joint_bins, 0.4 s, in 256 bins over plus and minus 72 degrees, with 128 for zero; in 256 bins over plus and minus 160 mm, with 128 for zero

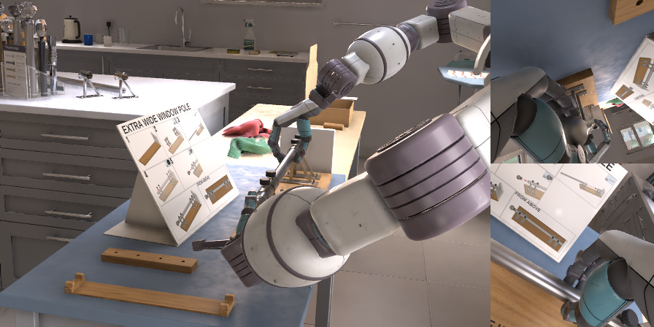R joints 136 57 -124 122 51 -49 70, 683 -208 112, 0 0 -100, 98 21 0, 22, tips 21 37 153, 34 79 154, 9 79 154. L joints 82 78 -93 110 5 40 -119, 590 234 102, 35 -81 46, 1 50 87, 43, tips 22 -25 153, 34 -88 155, 9 -88 155. Torso joints 435. Base. Camera 93 1379 533, 40 -88 -26, -91 -42 3

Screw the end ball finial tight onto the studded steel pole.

128 128 128 128 128 128 128 15 128 128 128 128 128 128 128 128 128 119 125 136 123 138 129 73 59 128 128 128 128 128 128 128 128 128 128 128 128 128
